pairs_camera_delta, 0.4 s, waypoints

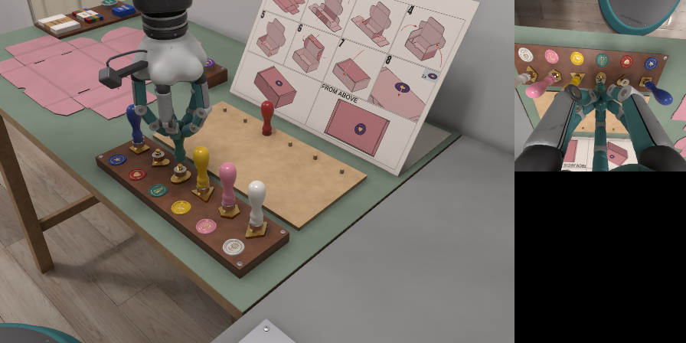R -122 -69 760, 0 79 61, 8 -61 79, 17, tips 0 -15 145, 15 -5 145, 10 14 146, -10 14 146, -15 -5 145. Camera 527, 1 -79 -61

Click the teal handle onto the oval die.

position x=-2 y=+4 z=+2 rotation rx=+0.1 ry=-0.4 rz=+0.2 grip=+16 thumb thumb_x=+0 thumb_y=+33 thumb_z=-26 index index_x=-41 index_y=+14 index_z=-42 middle middle_x=-26 middle_y=-37 middle_z=-44 ring ring_x=+25 ring_y=-38 ring_z=-44 little little_x=+41 little_y=+15 little_z=-43
